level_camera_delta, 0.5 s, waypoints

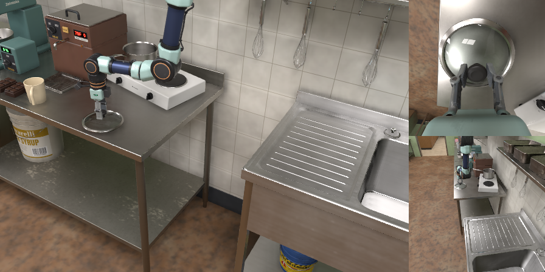R -410 913 1482, 0 100 0, 15 0 99, 39. Base. Camera 932, 2 56 82, 100 -4 0

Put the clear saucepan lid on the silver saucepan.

R542381644502500502491 B500500500
